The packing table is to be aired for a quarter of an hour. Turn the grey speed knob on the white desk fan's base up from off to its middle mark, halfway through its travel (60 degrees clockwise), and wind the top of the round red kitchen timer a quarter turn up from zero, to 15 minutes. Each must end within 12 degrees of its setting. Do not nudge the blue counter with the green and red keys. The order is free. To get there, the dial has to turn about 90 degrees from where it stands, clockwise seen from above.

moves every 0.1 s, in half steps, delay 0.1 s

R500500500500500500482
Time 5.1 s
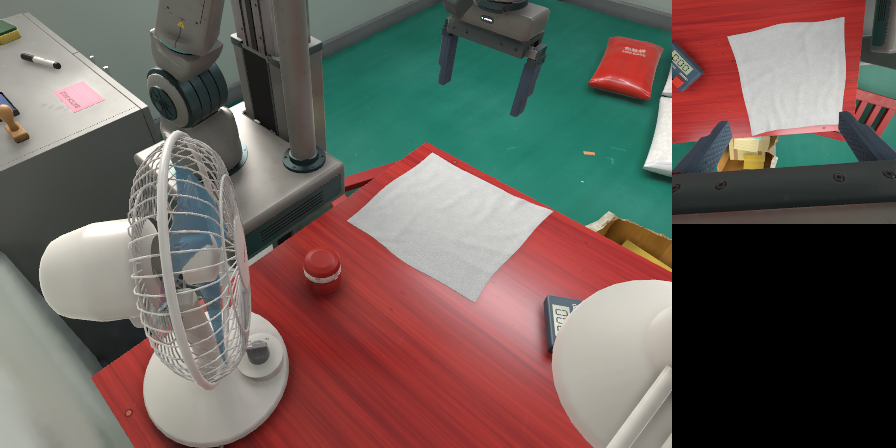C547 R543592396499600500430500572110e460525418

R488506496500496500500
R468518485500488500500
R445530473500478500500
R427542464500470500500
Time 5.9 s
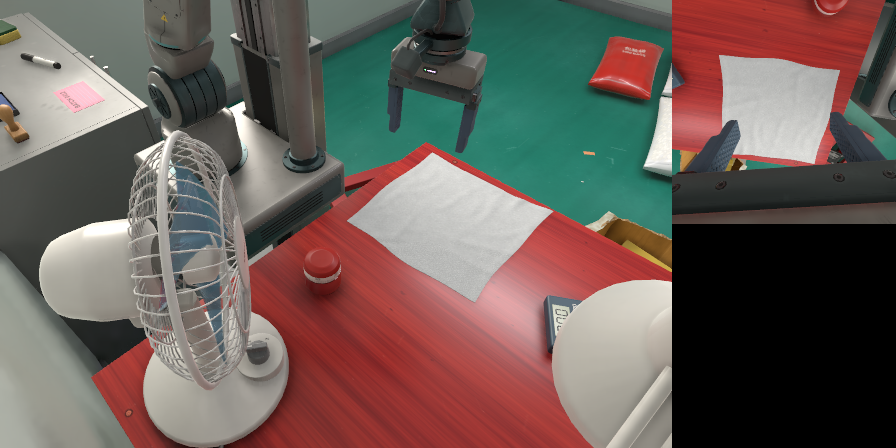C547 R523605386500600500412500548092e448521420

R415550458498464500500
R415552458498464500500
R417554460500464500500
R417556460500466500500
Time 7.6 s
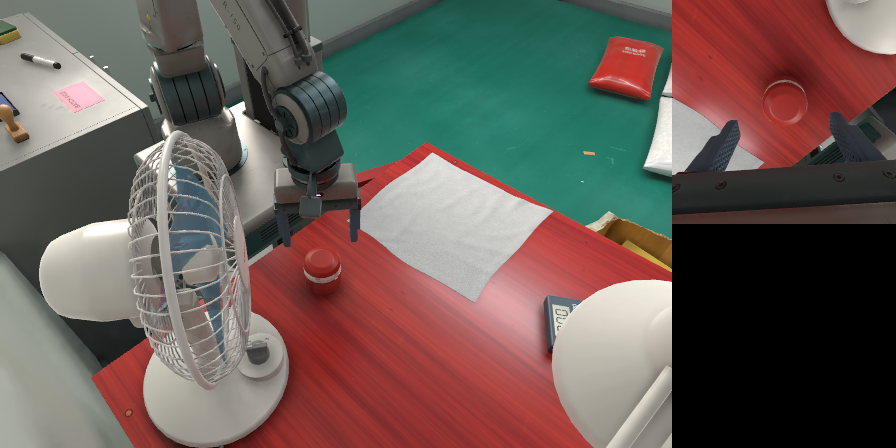C547 R485638368500600500400500493092e439521414

R498546500
R498544500
R500544500
R500536502
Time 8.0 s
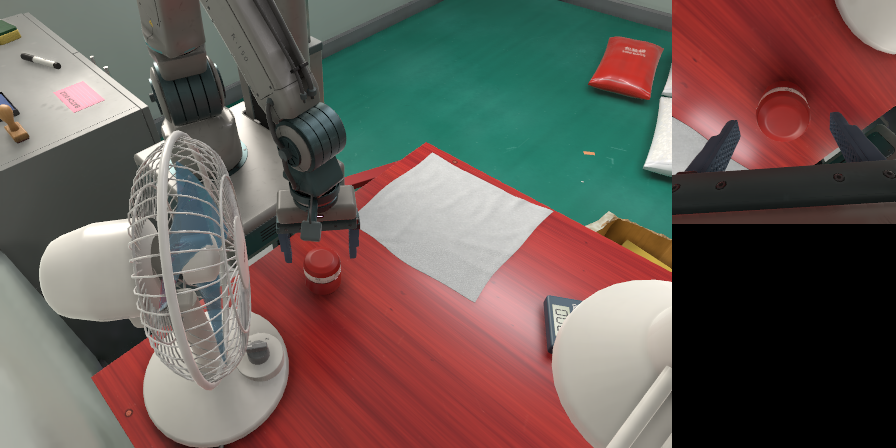C547 R485649367500600501400500493092e443524406

R500526502
hold
R500504500
hold
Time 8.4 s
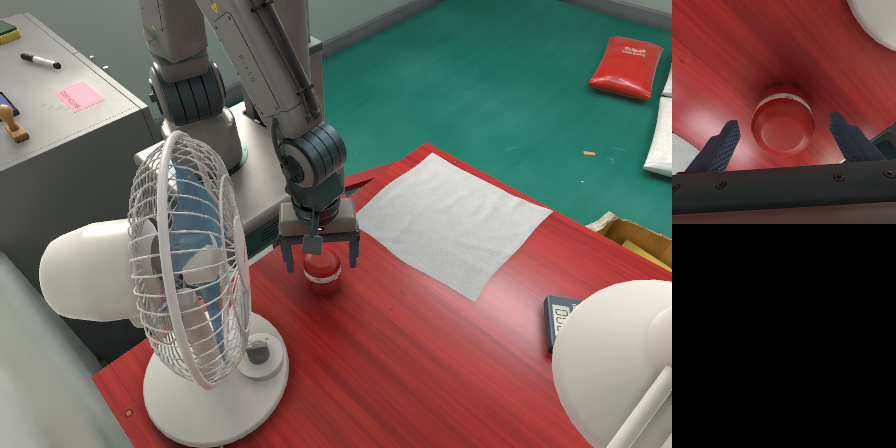C547 R485653368500600501400500493092e445525403

R500500500500500500460
R500500500500500500460
R500498500500500500463
hold
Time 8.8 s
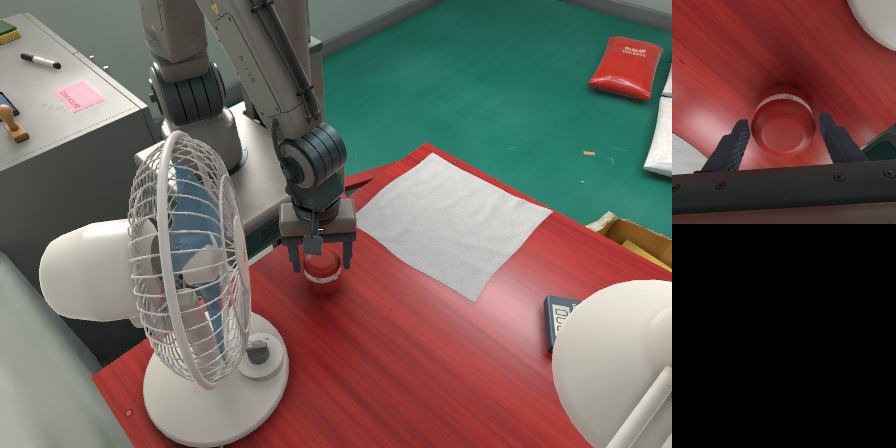C547 R485653368500600501400500493061e445525403

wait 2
R500506500
R500516500
R500522500500514500500
R500522500500538500500
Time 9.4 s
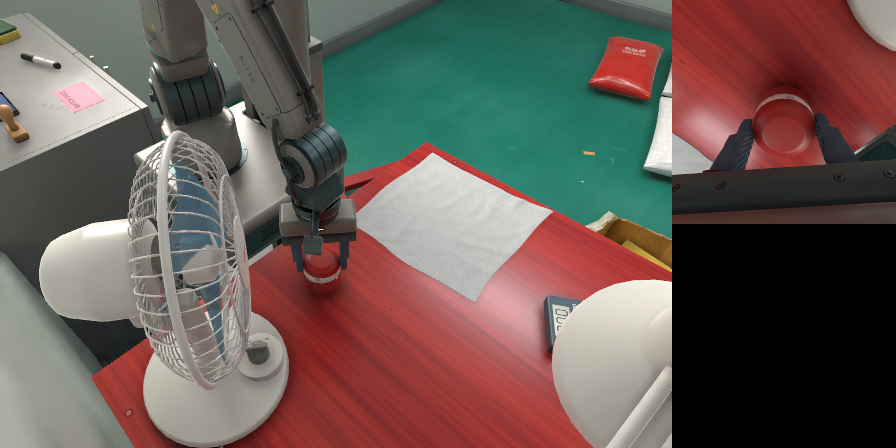C547 R485653368500600500400500494061e445526403

R500522500500568500500
R498522500500592500500
R498522500500604500500
R498522500500608500500
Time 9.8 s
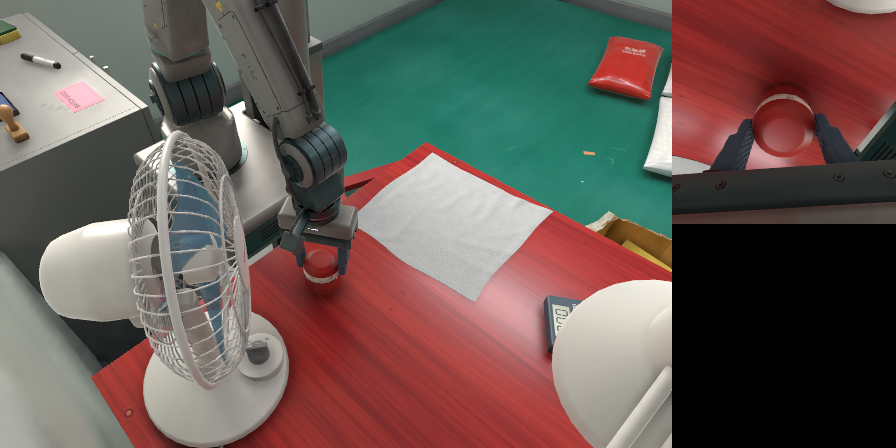C547 R485653368500600500410500543061e448525406

R498522500500610500500
R498522500500610500500
R498522500500600500500
R498522500500586500500
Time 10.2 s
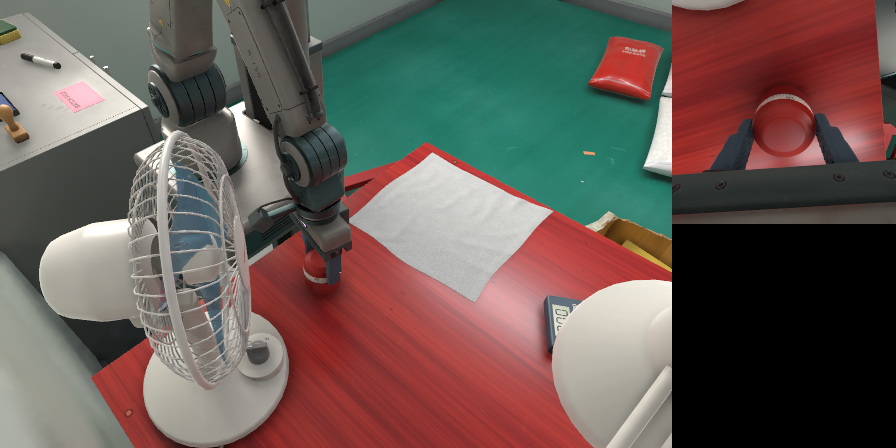C547 R485653368500600500456500590061e451525408

R498522500500560500500
R498522500500530500500
hold
hold
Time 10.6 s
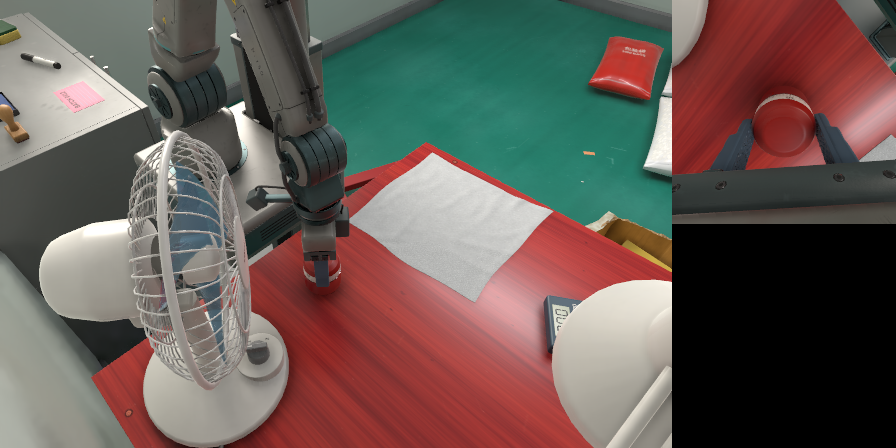C547 R485653368500600500498500600061e454525410

R498510500
R496500500500500500531
R496498502
R498498502
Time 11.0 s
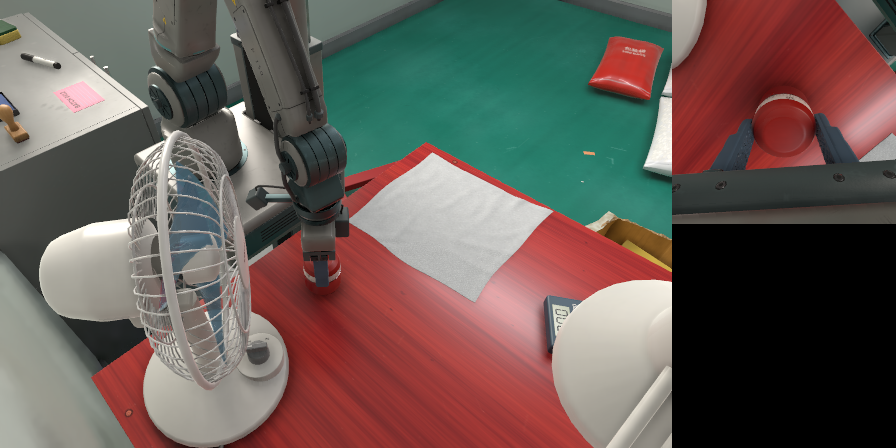C547 R485653367500600500498500600075e453525411

hold
R500498500500500502500
R498488498500496508500
R496476500500492516500
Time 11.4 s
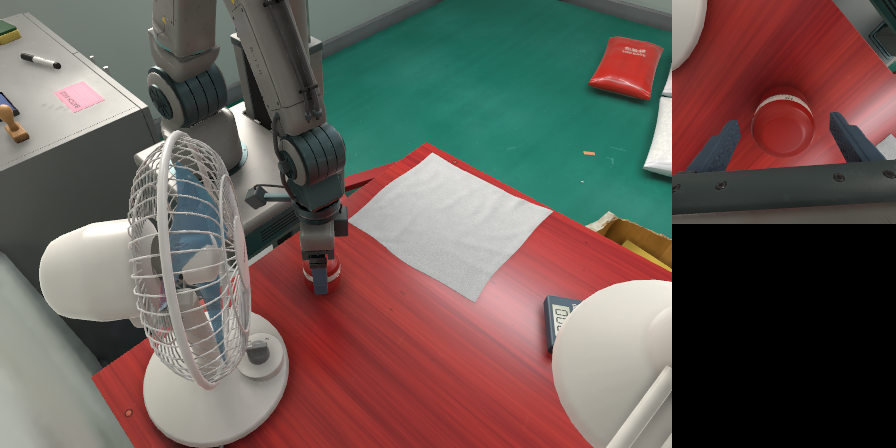C547 R485653368499600500498500600092e453525411

R496462500499486524500
R492454498497484530470
R490454484495482534500
R487462470495482534500
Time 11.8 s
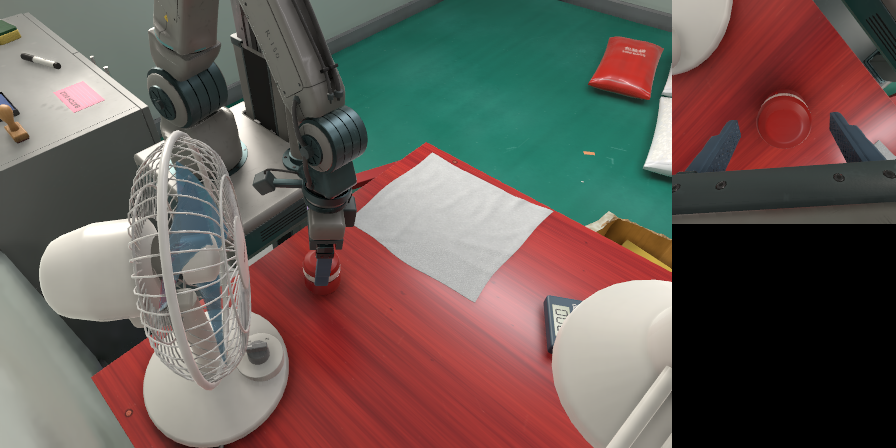C547 R483645367482598498488500599071e455525415

R485478456495482534500e542518495
R483490450493482534500
R485498446491480534500
R483500444489480534500
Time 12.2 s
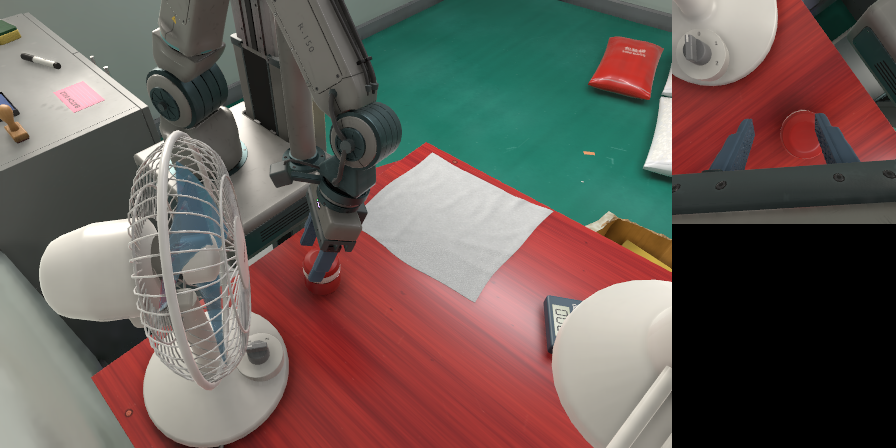C547 R481640359462592491477499597062e462527414

R483502444489480534500
R483504446487482532500
R483506446485482532500
R481506446485482532500
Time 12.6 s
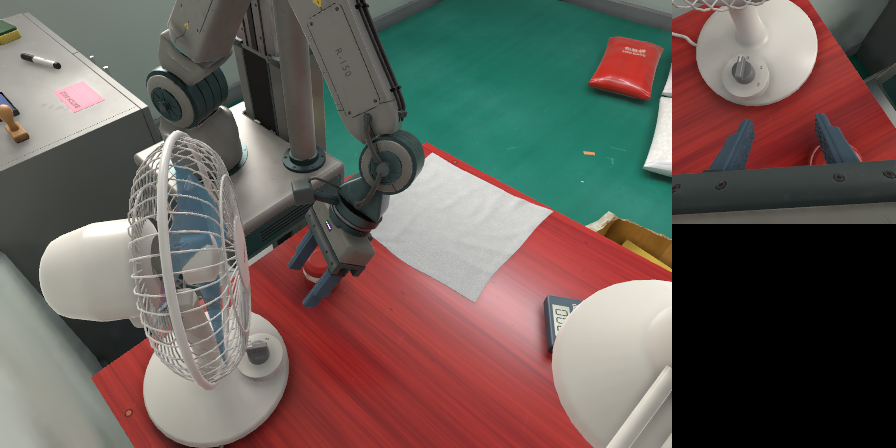C547 R477641346442578477462500593062e474535411

R483508450485482530500
R481510456487482526500
R483510468488486520500
R484508480492490516500e518518492
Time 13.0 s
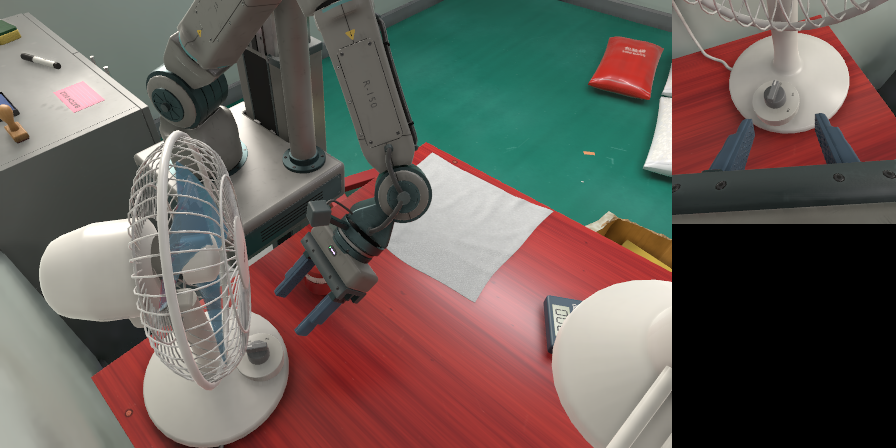C547 R474642337432564464452499588062e481541409

R490504490e506508492
R494502496498498502500e500502496
hold
hold
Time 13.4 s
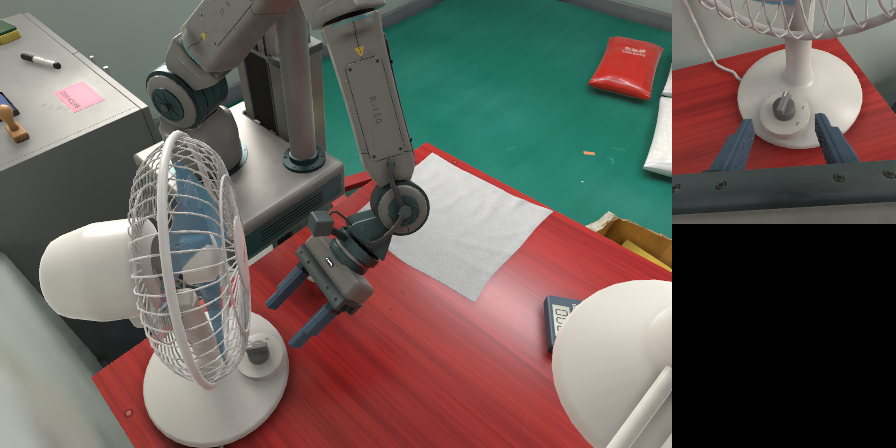C547 R472644334430558458448500585062e484543408

R484510490
R466522481500500502500
R457530475
R459530475
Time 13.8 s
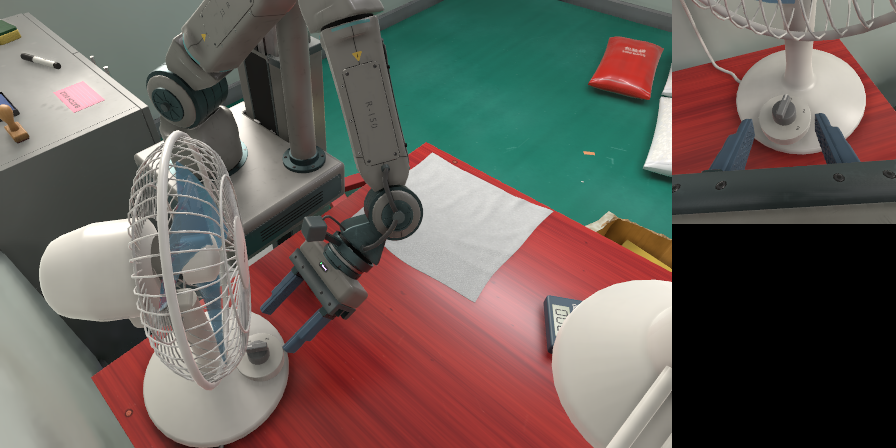C547 R468646332430557458448499585062e484545406

R464526479
R476518485
R488508494
R496504498
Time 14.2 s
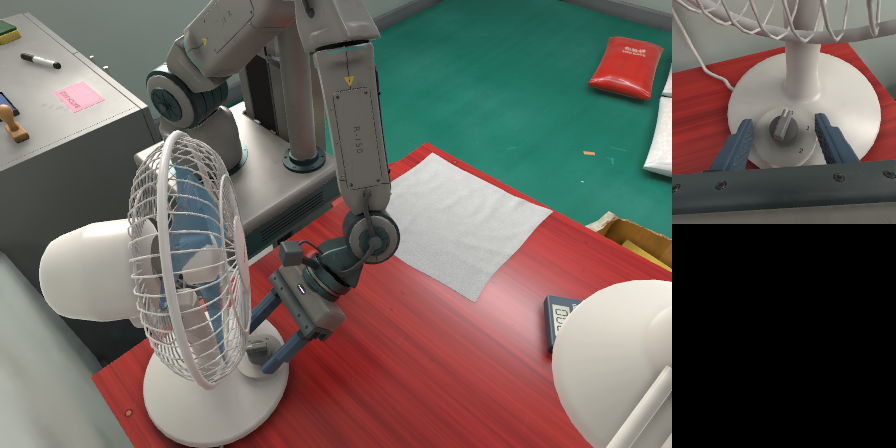C547 R461651328430557458448499585062e485548402

hold
R500500500498500500460
R500498500498500500460
R500498500500500500473
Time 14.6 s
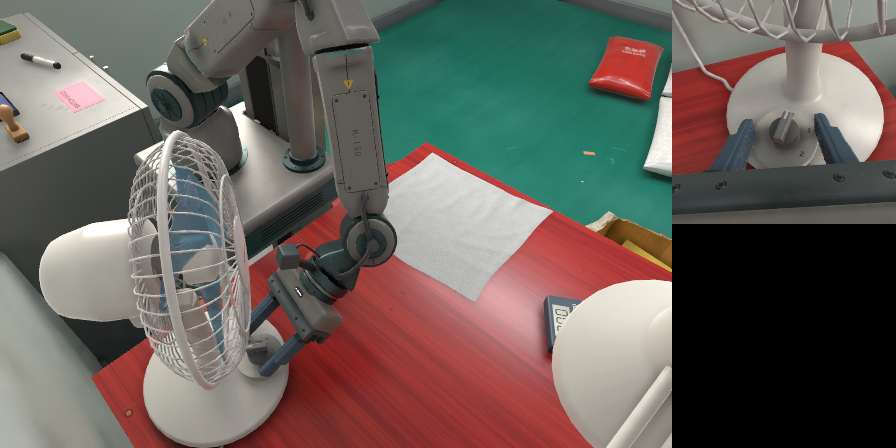C547 R461651328430557457448500585033e485548403

hold
hold
R500500502500510500500
R500500502500522500500
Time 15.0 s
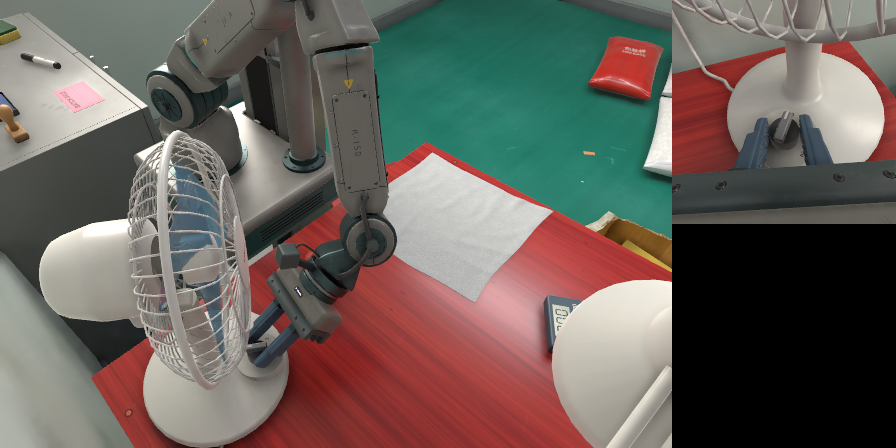C547 R461651328429557459450500587031e485548402

R500500502500532500500
R498500502500538500500
R498500502500540500500
R498500500500540500500
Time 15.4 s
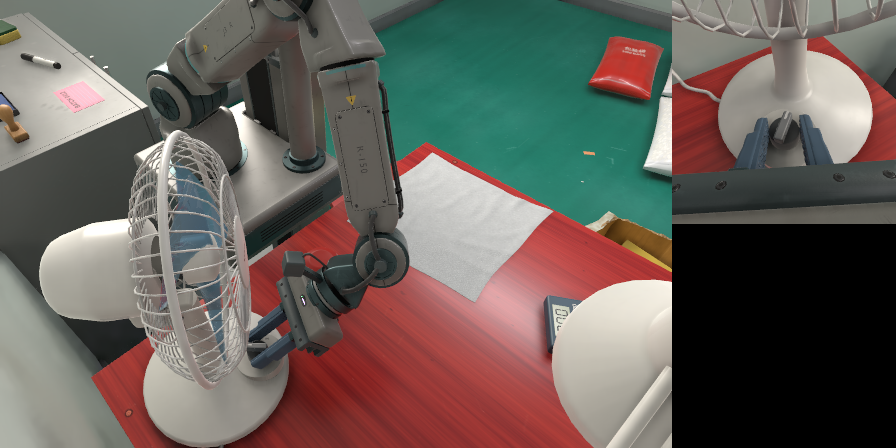C547 R461651328422557476470500596031e486551398

R498500500500538500500
R498500500500538500500
R498500500500540500500
R498500500500540500500
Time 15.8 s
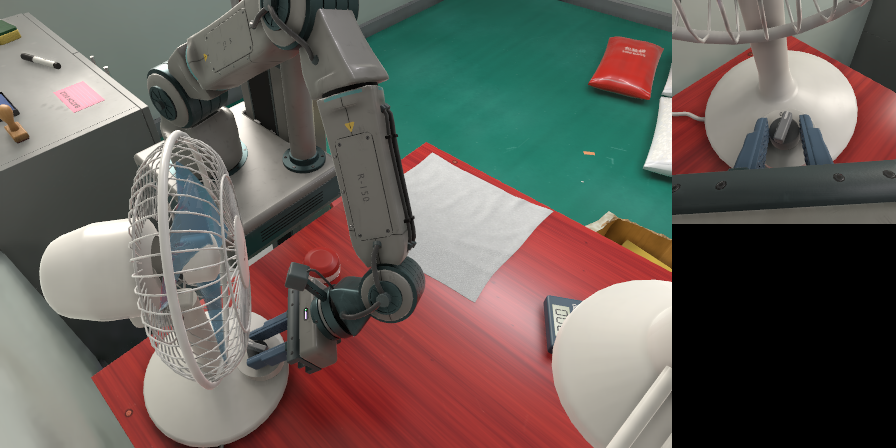C547 R461651329418557502502500600031e486559388

R498500498500540500500
R498500498500538500500
R498500498500538500500
R498500498500538500500
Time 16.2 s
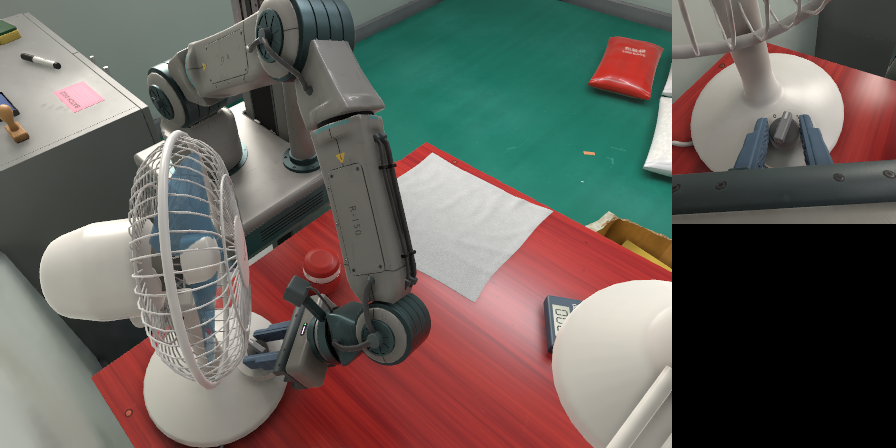C547 R461651329422557525530500595031e484565381

R498502498500532500500
R498502498500524500531
R498502496500514500500
hold
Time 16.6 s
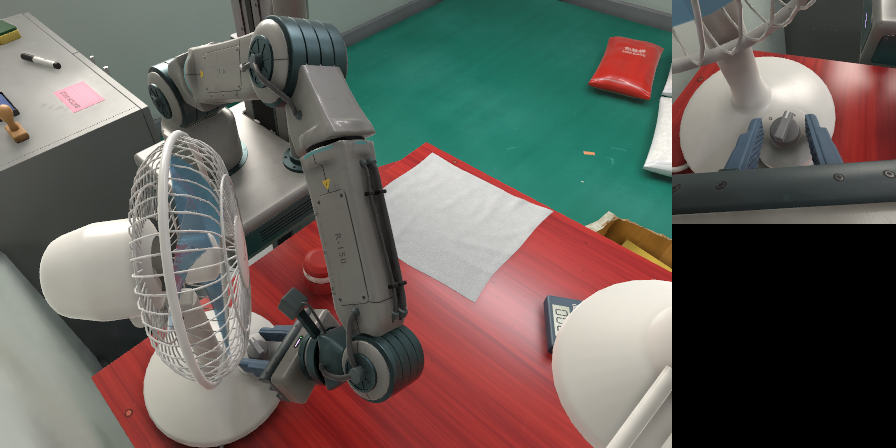C547 R461651329428557539548500588062e482569376

hold
R500498500
R512488494
R528476485500500500540
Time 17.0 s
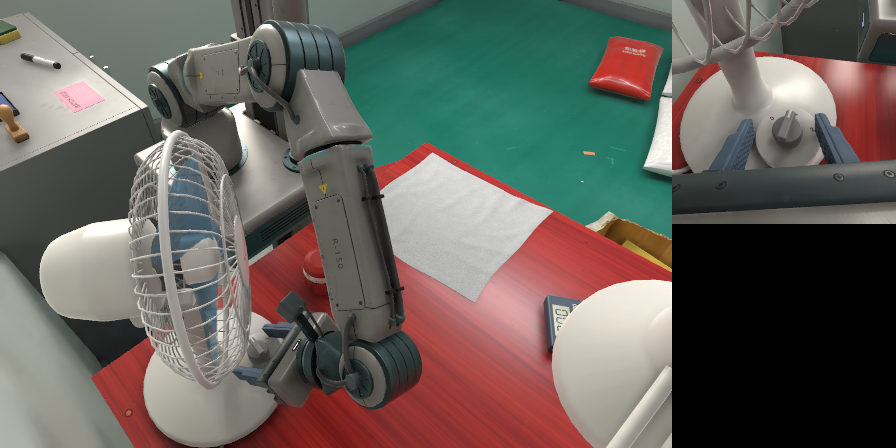C547 R462651329428557539548500588062e482569376

R549462473500500500540
R561452467500500500531
R559452469
R547464477
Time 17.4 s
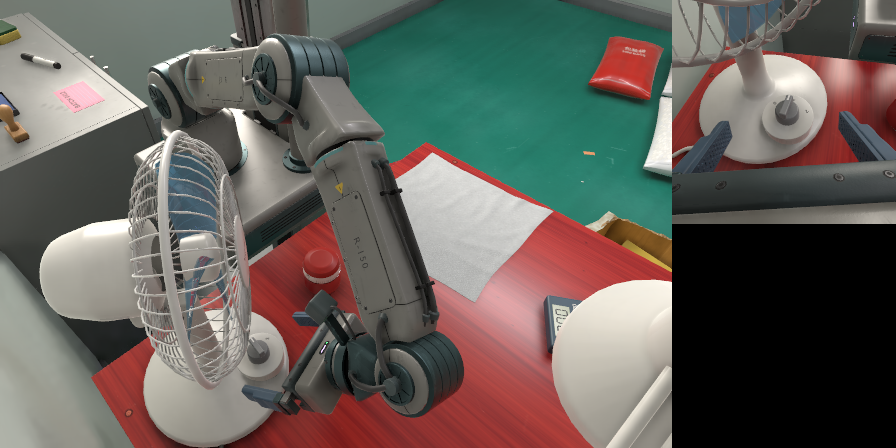C547 R473642323428557539548500588110e483574374

R524480487
R508492496
hold
R500500502
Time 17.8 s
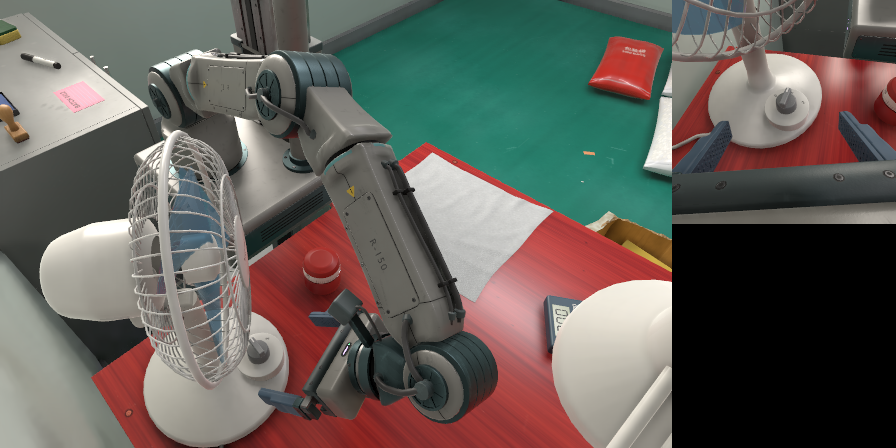C547 R476639321428557539548500588110e483576373

hold
hold
hold
hold
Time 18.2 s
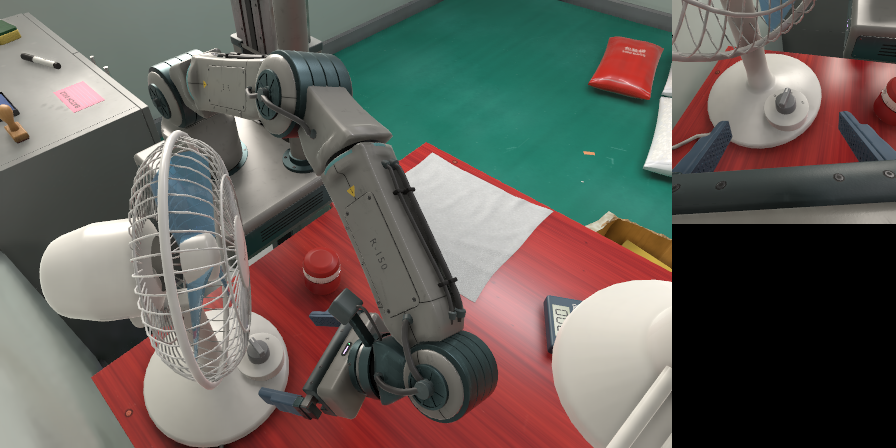C547 R476639321428557539548500588110e484576373

hold
hold
hold
hold
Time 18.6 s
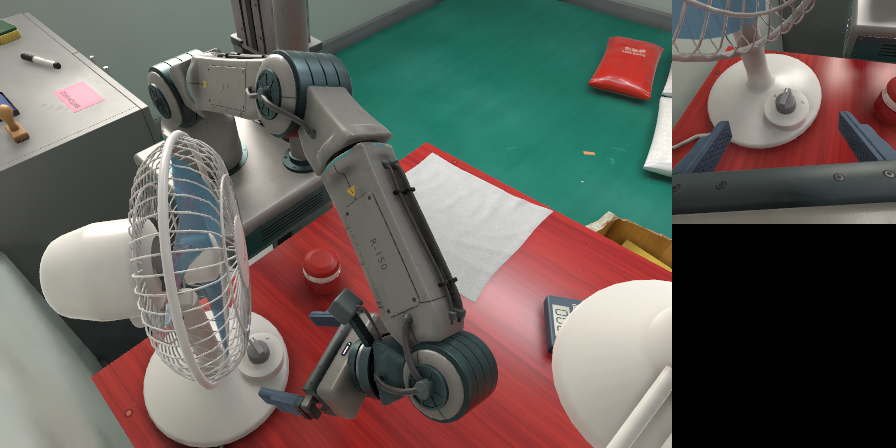C547 R476639321428557539548500588110e484576373

hold
hold
hold
hold
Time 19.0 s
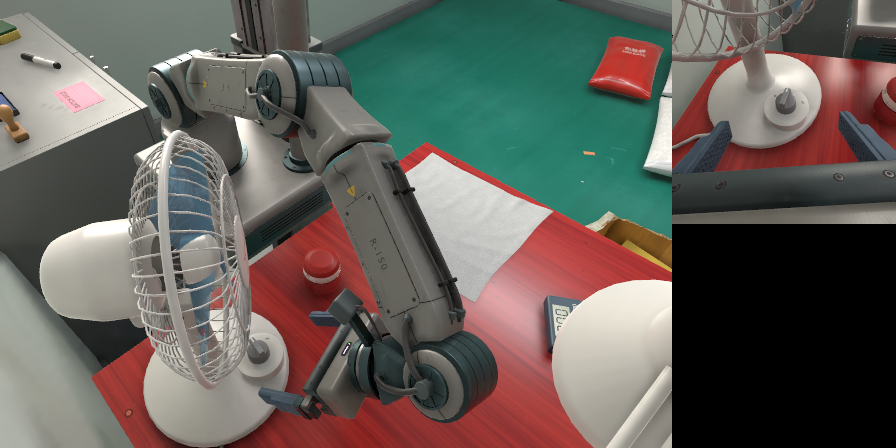C547 R476639321428557539548500588110e484576373

hold
hold
hold
hold
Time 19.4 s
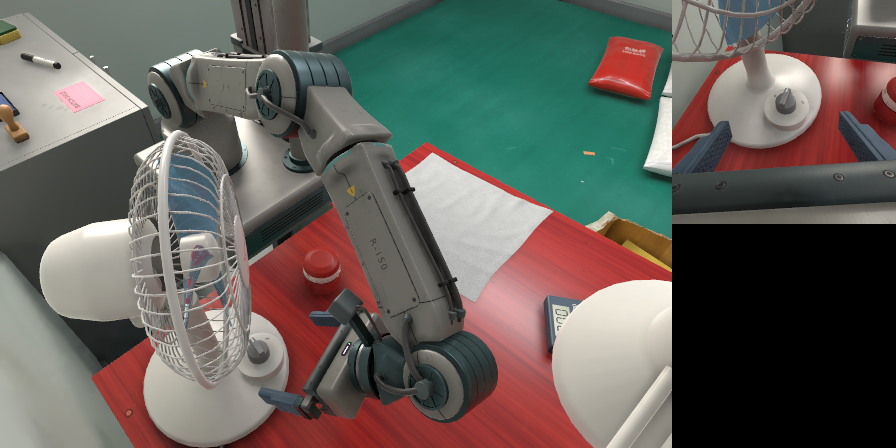C547 R476639321428557539548500588110e484576373

done
